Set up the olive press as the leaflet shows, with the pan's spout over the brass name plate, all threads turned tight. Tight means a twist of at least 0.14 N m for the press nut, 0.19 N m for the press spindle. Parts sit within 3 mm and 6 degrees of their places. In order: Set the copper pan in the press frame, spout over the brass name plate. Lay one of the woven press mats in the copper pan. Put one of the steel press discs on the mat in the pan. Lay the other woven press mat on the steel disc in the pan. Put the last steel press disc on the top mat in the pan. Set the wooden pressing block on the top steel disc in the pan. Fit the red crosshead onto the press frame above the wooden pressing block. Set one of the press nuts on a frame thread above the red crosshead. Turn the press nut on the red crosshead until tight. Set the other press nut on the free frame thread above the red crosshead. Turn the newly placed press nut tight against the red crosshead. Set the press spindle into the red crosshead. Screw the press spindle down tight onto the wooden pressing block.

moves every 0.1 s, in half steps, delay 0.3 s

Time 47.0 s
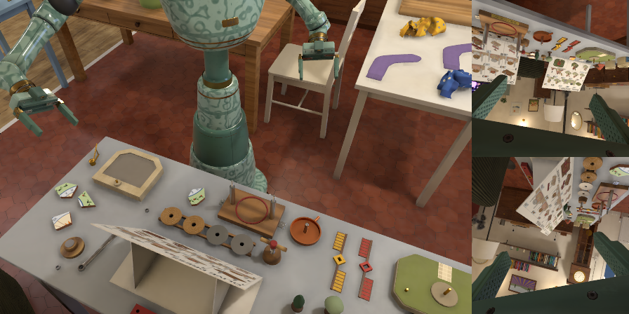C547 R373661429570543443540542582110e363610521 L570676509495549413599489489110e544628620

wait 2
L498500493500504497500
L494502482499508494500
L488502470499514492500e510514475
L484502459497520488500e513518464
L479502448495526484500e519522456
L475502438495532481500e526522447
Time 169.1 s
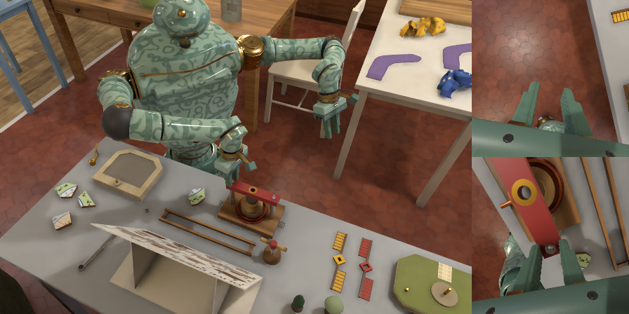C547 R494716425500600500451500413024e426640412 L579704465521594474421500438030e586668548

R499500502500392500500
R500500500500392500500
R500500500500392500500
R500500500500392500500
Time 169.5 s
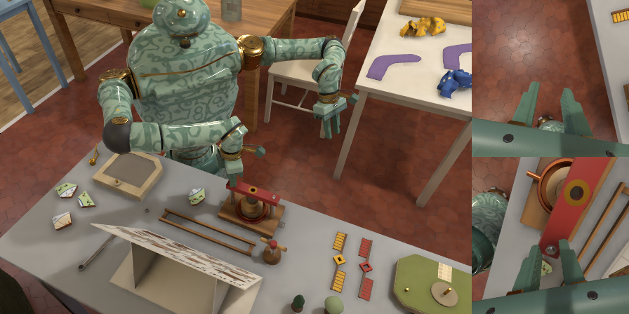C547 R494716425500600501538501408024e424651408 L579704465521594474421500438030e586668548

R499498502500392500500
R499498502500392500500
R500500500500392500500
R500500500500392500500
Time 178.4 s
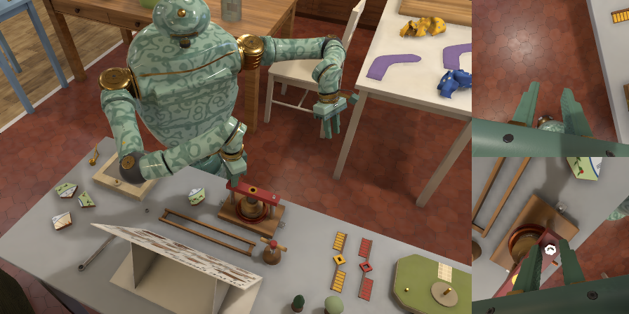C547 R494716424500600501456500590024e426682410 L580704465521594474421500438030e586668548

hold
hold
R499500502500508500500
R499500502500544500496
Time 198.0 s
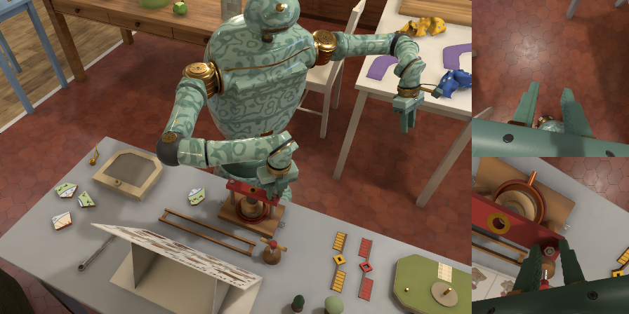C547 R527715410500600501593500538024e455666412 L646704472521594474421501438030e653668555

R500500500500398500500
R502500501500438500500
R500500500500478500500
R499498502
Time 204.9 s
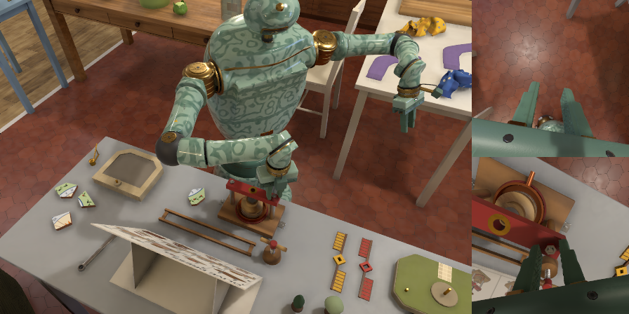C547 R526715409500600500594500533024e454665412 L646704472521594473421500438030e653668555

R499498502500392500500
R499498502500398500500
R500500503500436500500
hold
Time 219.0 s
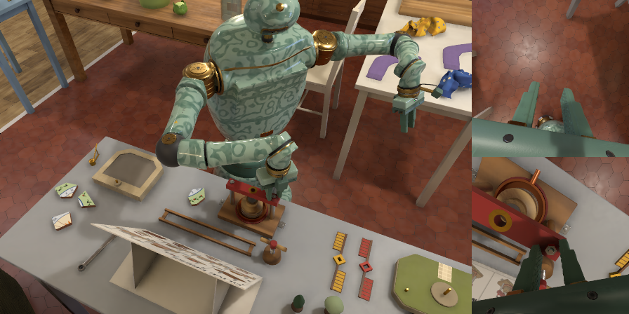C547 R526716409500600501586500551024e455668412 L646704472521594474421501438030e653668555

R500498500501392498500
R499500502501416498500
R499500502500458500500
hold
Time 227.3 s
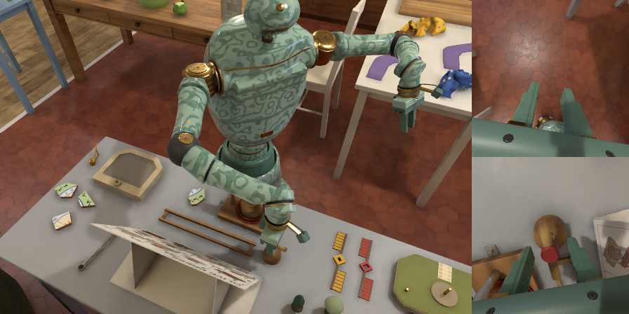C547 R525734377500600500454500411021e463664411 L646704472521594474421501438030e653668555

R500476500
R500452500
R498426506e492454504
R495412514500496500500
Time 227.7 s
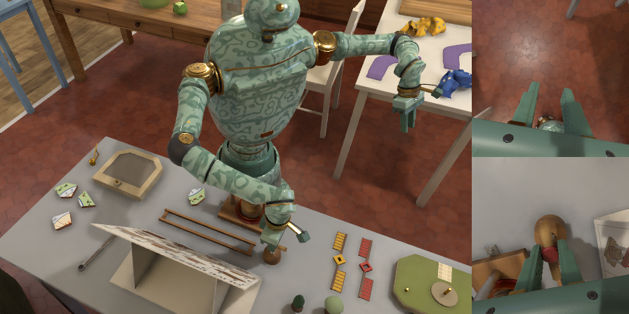C547 R525733377500600500454500411021e462664411 L646704472521594474421501438030e653668555

R487420530500482500500
R480436545500470500500
R477444553502464501500
R474446556502464501500
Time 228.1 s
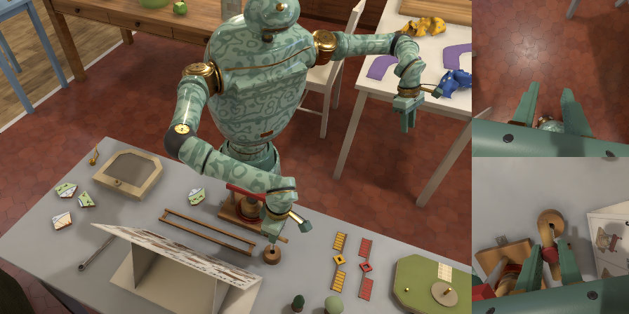C547 R525720378501600499455500410021e461656411 L646704472521594474421501438030e653667555

R475444559502462501500
R473442560502462501500
R473446560502462501500
R475452562502462501500
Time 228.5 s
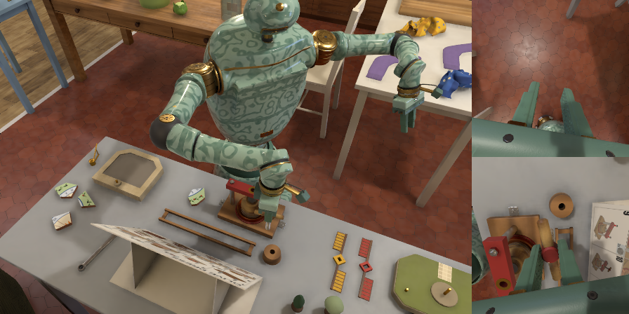C547 R519706390501600499481499402021e450649414 L646704472521594474421500438030e653668555

R478466561502464501500
R479482560502464501500
R481496556502464501500
R485504555502466501500
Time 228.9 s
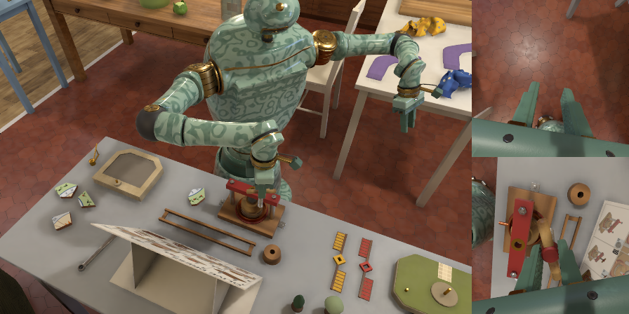C547 R515696401501600499506499400021e444645417 L646704472521594474421500438030e653668555

R490506543502474501500
R492504529501484498500
R496502515501492498500
hold
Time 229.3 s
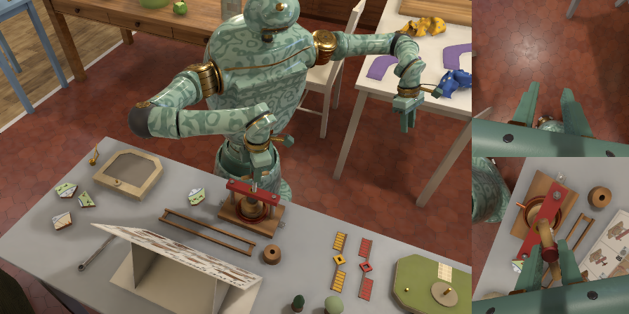C547 R511695413500600499531499405021e439645418 L646704472521594474421500438030e653668555

hold
hold
hold
R499500502500456500500
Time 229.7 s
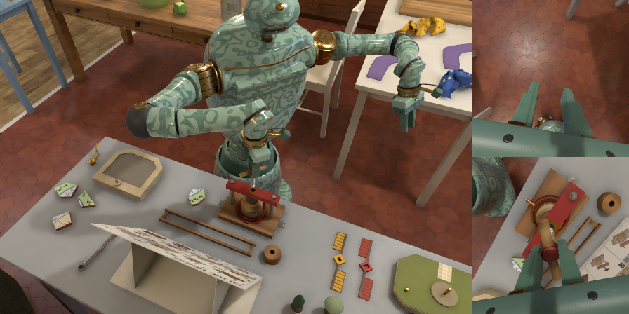C547 R510695417501600500538500408021e438646419 L646704472521594474421501438030e653668555

R500502503500412500500
R500502503500396500500
R500502503498394499500
R500504503500394497500
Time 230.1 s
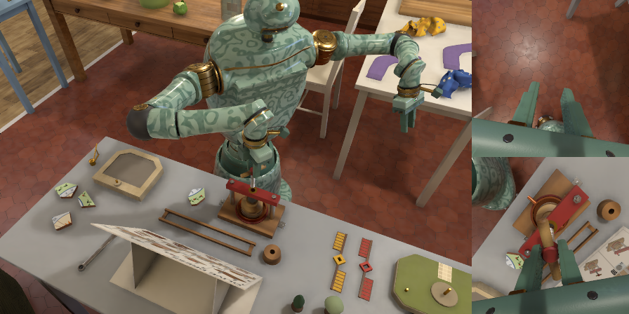C547 R510696417501600500557500418021e438647418 L646704472521594473421501438030e653668555

R499504502501394498500
R500502500500396500500
R500502500500396500500
R500504503500394500500
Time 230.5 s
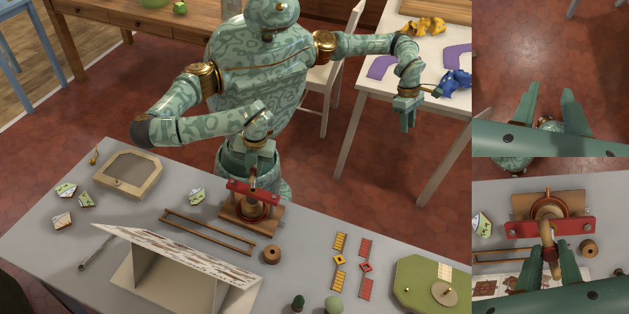C547 R510697417502600501598499483021e438654417 L646704472521594473421500438030e653668555

R499504502500394500500
R500502500498394499500
R500502500501394498500e505522496
R500504503501394498500e504510498
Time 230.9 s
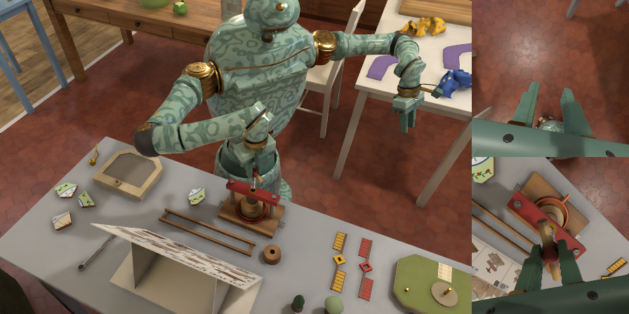C547 R510698417500600501576499565021e440662415 L646704472521594474421501438030e653668555

R499504502500394500500e503506500
R500502500498394499500e503506500
R500502500498402499500
R499502502500438500500
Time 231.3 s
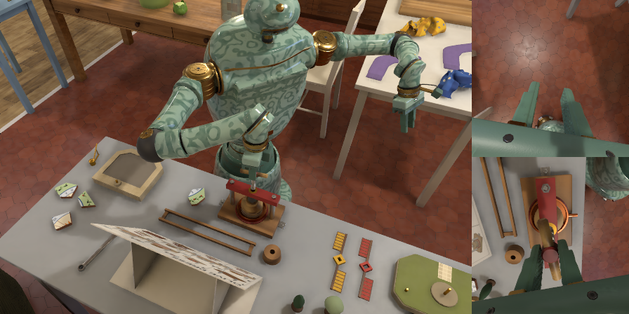C547 R510698417500600502517498599021e441665415 L646704472521594474421500438030e653668555

hold
R499498502500496500500
hold
hold
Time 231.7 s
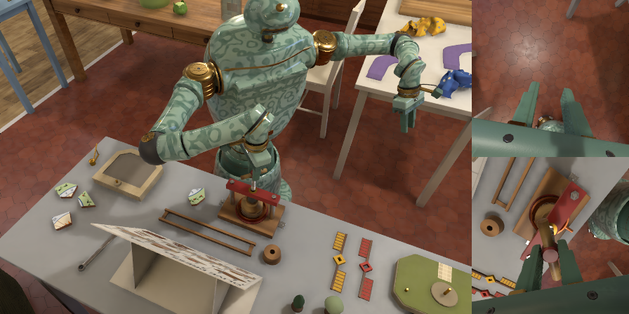C547 R510699417500600501461499592021e442667415 L646704472521594474421501438030e653668555

R500500500
R498504499
R497506500
R499504502
R499504502
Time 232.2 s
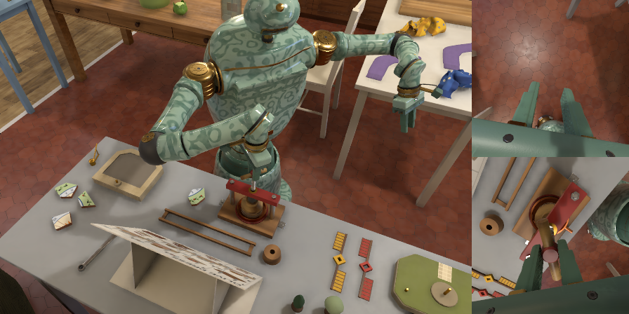C547 R510699417500600501461499592021e442667415 L646704472521594474421501438030e653668555

R499504502500508500500
R499504502500546500500
R499504502500588500500
R499504502500608500500
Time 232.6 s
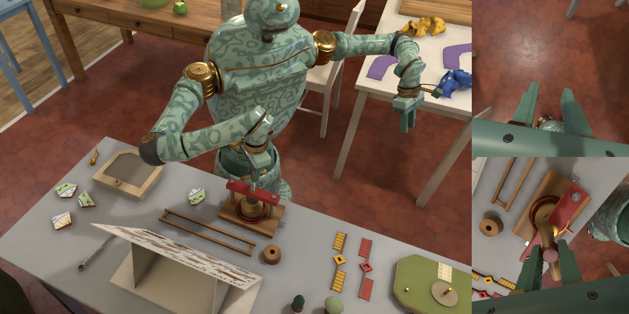C547 R510700417500600501461499592021e442668415 L646704472521594474421501438030e653668555

R499504502500612500500
R499504502500614500500
R499504502502614501500
R499504502502614501500
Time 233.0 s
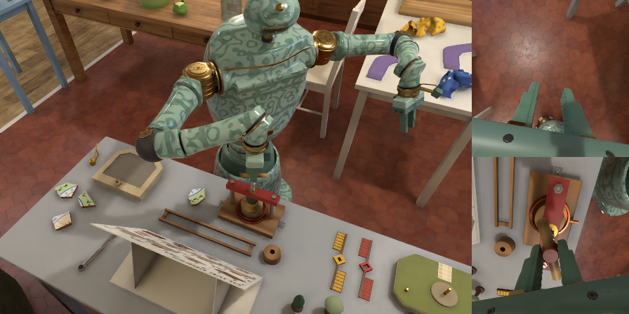C547 R510701417501600501523499597021e440662416 L646704472521594473421501438030e653668555

R499504502502614501500
R499504502500612500500
R499504502501612498500
R500504500501612498500
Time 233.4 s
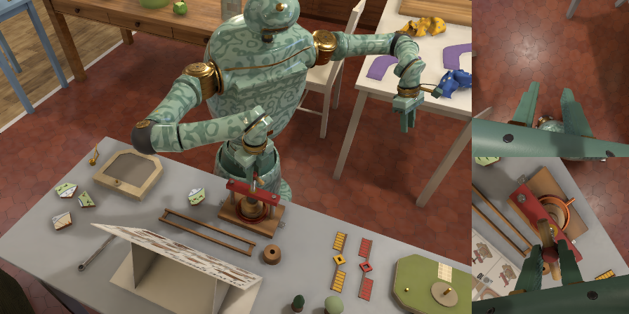C547 R510701417501600500588499548021e438656417 L646704472521594473421501438030e653668555

R500502500501614498500
R500502500501614498500
R499502502501612498500
R499502502500612497500
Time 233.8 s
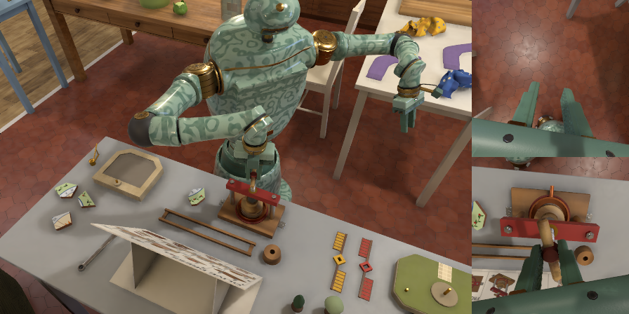C547 R510701417501600499595499468021e438650418 L646704472521594473421500438030e653668555

R500502500498612499500
R500502500498612499500
R499502502498612499500
R499502502498612499500
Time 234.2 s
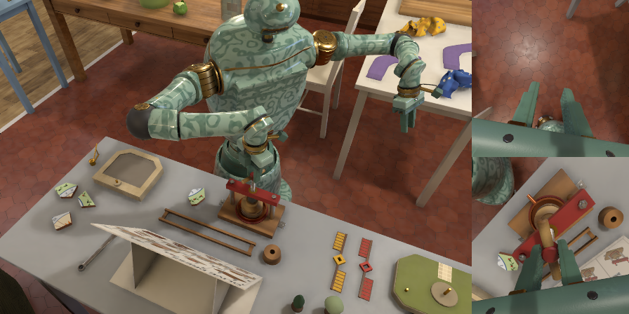C547 R510701417500600499539499408021e438644419 L646704472521594474421501438030e653668555

R499502502498612499500
R499502502498612499500
R499500502498612499500
R499500502498612499500
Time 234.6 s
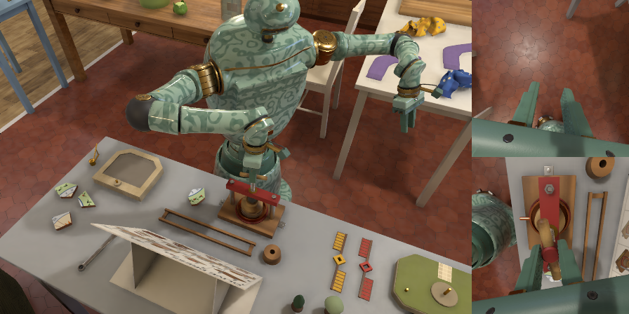C547 R510702417500600499468499405021e439639420 L646704472521594474421501438030e653668555

R499500502498612499500
R499500502498612499500
R499500502500612500500e508478509
R499500502500612500500
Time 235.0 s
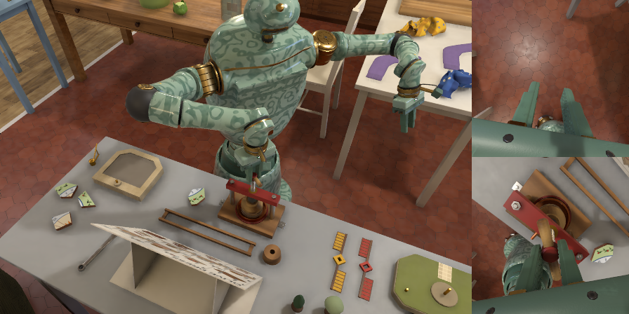C547 R510702417499600500405499469021e440631423 L646704472521594474421501438030e653668555

R499500502500604500500
R499498502499566502500
hold
R499498502500504500500
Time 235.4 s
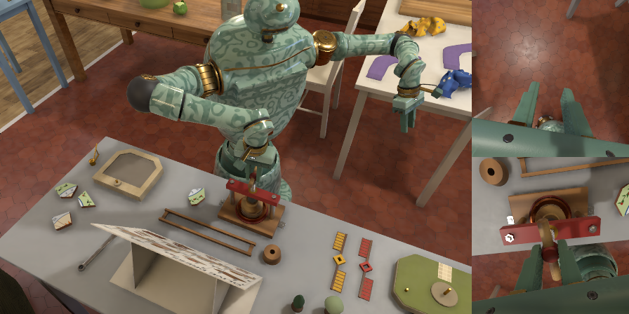C547 R510702417499600500413499549021e442626426 L646704472521594474421501438030e653668555

R499498502499500502500
hold
hold
R499498502500500500540
R499498502500500500540
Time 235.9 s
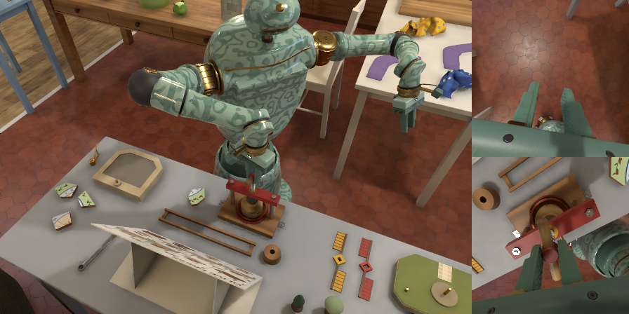C547 R510702417499600501424499565021e443625426 L646704472521594474421501438030e653668555

R499498502499500502540
R500500500499500502540
R500500500500500500537
hold
R499500502500492500500
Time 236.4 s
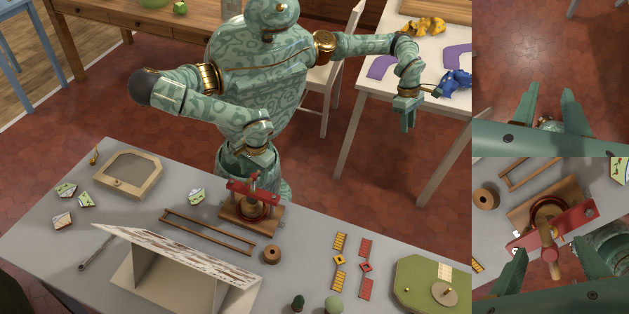C547 R510702417499600500424499565063e443624426 L646704472521594473421501438030e653668555

R499500502500456500500
R500500500500416500500
R500500500500398500500
R500498500502396501500
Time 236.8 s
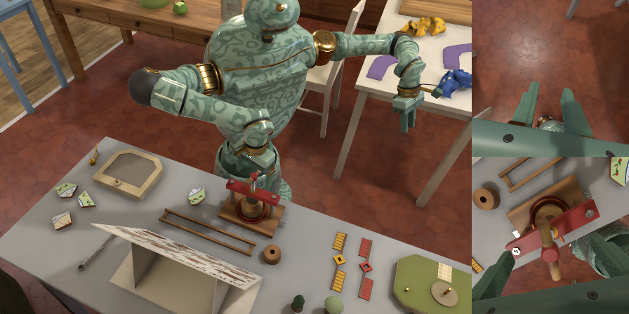C547 R510702417499600500421499561100e442626425 L646704472521594473421501438030e653668555

R499498502502394501500
R499500502503394500500
R499500502501394498500
R500500500500396500500
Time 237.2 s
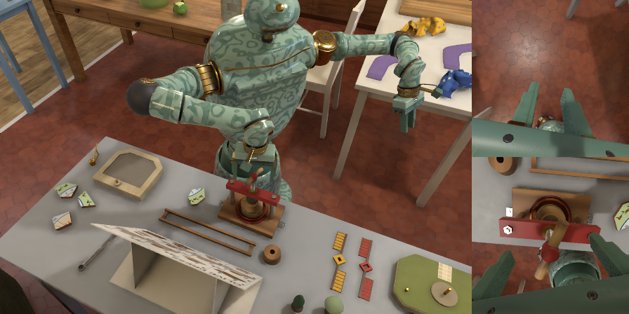C547 R510702417499600500400499491100e440633422 L646704472521594474421500438030e653668555

R500500500500396500500
R502498501502396501500
R500498503500394500500
R499500502500394500500
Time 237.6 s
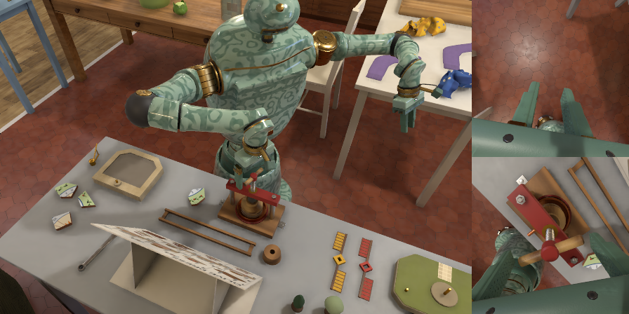C547 R510702417500600500429500430100e439638421 L646704472521594473421501438030e653668555

R499500502500394500500
R500500500500394500500
R500500500500396500500
R500500500502396501500
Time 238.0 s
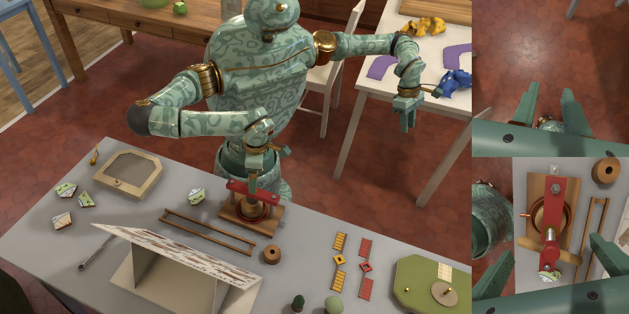C547 R510702417500600500509500400100e438646418 L646704472521594473421501438030e653668555

R499498502502394501500
R500498503500394500500
R499500502500394500500
R500500500500396500500
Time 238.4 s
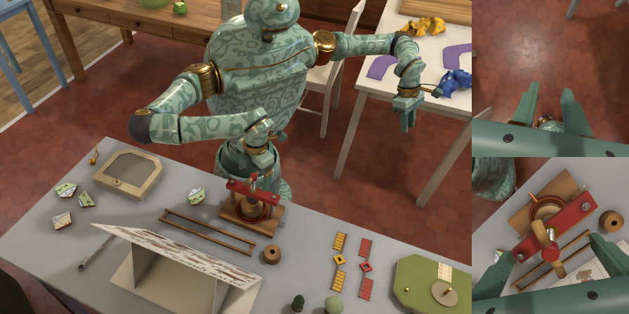C547 R510702417499600500577501436100e439652417 L646704472521594473421501438030e653668555

R500500500501396498500
R499500502501394498500
R499500502500394500500
R500500500500396500500
